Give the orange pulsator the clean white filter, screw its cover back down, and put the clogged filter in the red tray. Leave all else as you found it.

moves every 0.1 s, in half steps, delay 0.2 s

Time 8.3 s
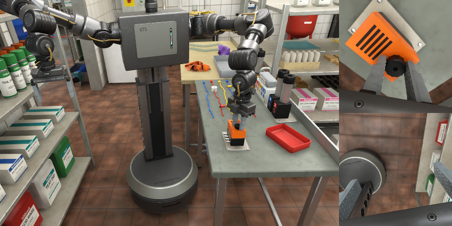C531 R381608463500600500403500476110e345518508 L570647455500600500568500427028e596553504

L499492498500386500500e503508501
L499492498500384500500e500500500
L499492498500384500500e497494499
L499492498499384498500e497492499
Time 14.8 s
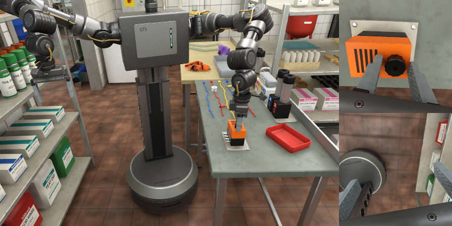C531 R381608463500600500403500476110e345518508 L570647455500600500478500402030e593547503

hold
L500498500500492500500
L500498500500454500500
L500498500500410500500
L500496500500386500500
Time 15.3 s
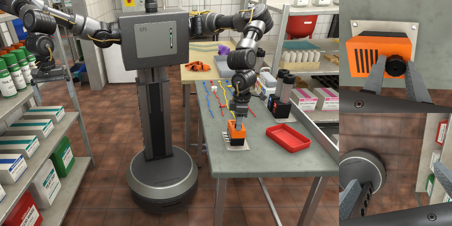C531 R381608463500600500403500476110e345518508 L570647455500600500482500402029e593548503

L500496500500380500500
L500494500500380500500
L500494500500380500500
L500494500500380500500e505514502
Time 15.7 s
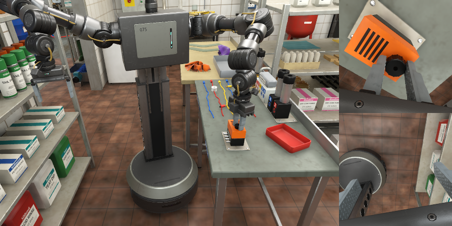C531 R381608463500600500403500476110e345518508 L570647455500600500556500417029e596553504

L500492500500380500500e500500500
L500492500500380500500e504496503
L500492500500380500500e497494499
L500492500500380500500e500498500
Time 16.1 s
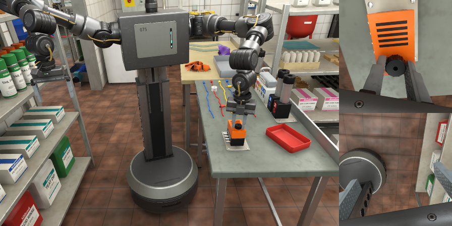C531 R381608463500600500403500476110e345518508 L570647455500600500599500485029e597555504

L500492500500380500500e497494499
L500492500500380500500
L500492500500380500500e497496499
L500492500500380500500e500498500
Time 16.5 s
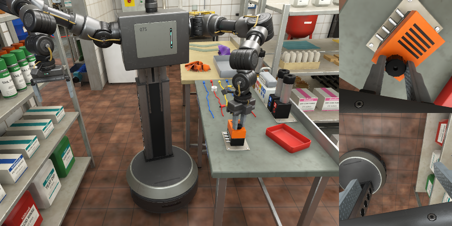C531 R382608463500600500403500476110e345519508 L570647455500600500578500563029e597555505

L500492500500380500500e497490499
L500492500500382500500e500498500
L500492500500380500500e497494499
L499492498500380500500e497496499
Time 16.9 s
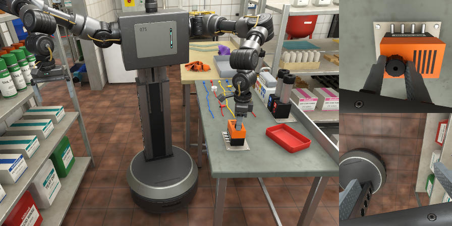C531 R382608463500600500403500476110e345518508 L570647455500600500506500600029e597555505

L499492498500380500500e497492499
L499492498500380500500e500498500
L499492498500380500500e497492499
L499492498500380500500e497494499
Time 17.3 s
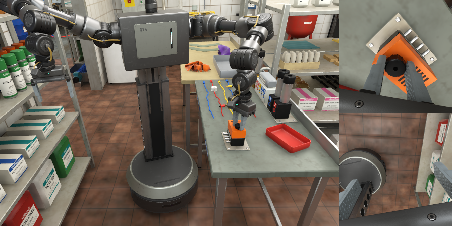C531 R381608463500600500403500476110e345518508 L570647455500600500431500572029e597555505

L499492498500380500500e497492499
L499492498500378500500
L499492498500388500500e503506501
L499492498500426500500
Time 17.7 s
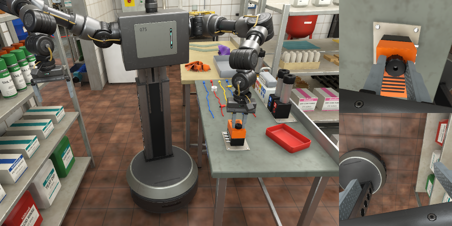C531 R381608463500600500403500476110e345518508 L570647455500600500400500497029e597555505

hold
hold
L499492498500500500500
hold
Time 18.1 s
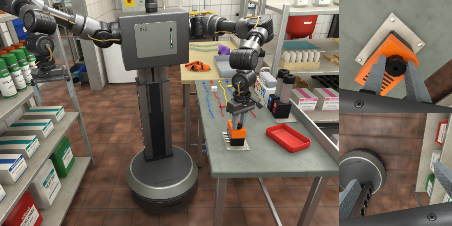C531 R381608463500600500403500476110e345518508 L570647455500600500411500455029e597557505

hold
L499492498500502500510
L499492498500502500509
hold
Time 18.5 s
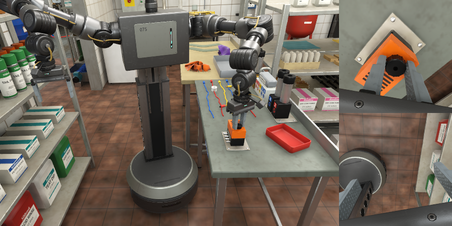C531 R381608463500600500403500476110e345518508 L570647455500600500411500455032e597556505

hold
L501502502501524502500
L501504502501564502500
L501502502500596500500
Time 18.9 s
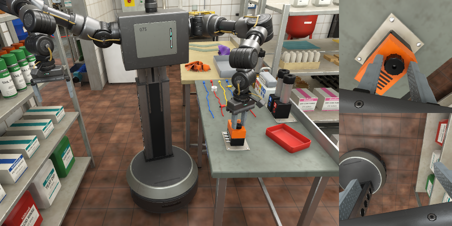C531 R381608463500600500403500476110e345518508 L570646454500600500408500460038e597556504

L500502500500610500500e492478497
L500502500500612500500
L500502500500612500500
L501502502500612500500e490474498
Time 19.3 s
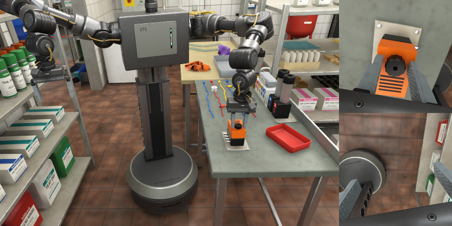C531 R381608463500600500403500476110e345518508 L570647454500600500404500529038e596552504

L501500502500612500500
L500500500500610500500
L498500501500610500500e497494499
L500500500500612500500
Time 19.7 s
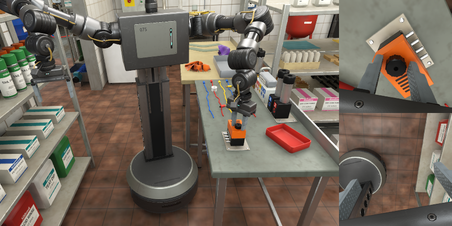C531 R381608463500600500403500476110e345518508 L570647455500600500451500587038e593548503

L500500500500612500500e500500500
L500500500500612500500e503506501
L500500500500610500500
L500500500500612500500e503504501
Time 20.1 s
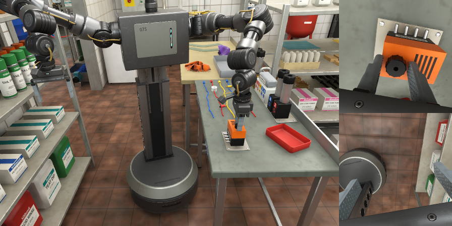C531 R381608463500600500403500476110e345518508 L570647455500600500526500597038e593548503

L500498500498612501500
L501500502500612500500e506502504
L502498499500610500500
L500500500500612500500e500502500
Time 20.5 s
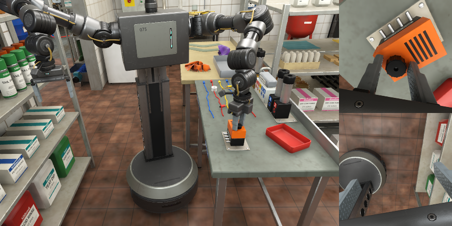C531 R381608463500600500403500476110e345518508 L570647455500600500586500551038e594548504

L500500500500610500500
L501500502500610500500e503504501
L500498500500610500500
L500500500500610500500e502508499
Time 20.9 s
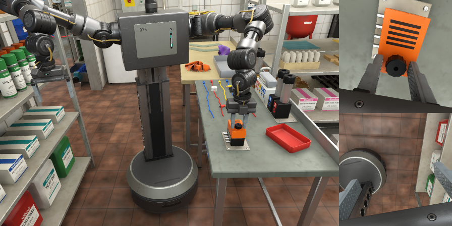C531 R381608463500600500403500476110e345518508 L570647455500600500597500477038e593547504

L500500500500612500500
L500500500500612500500e503504501
L500498500500612500500
L501500502500610500500e503504501
